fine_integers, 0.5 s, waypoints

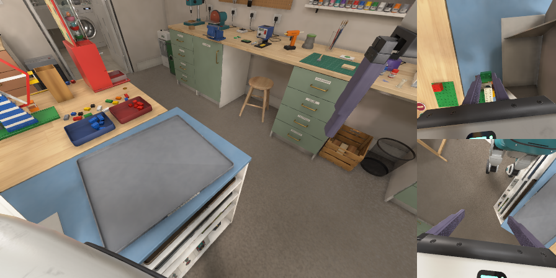R 410 -163 1188, 0 0 -100, 0 100 0, 128. L 30 744 972, 0 0 -100, -38 -92 0, 30. Base. Head 20 45. Camera 146 27 1369, 66 24 -71, 34 -94 0
41014,-16304,118791,-3,-31414,-19,12800,2980,74410,97196,30789,-6127,50,3046,0,0,0,3477,7865

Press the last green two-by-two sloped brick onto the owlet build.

41028,-16275,118792,-1,-31416,-2,12800,-3916,77724,96740,30650,-6986,-36,0,3,-4,-5,3452,7861
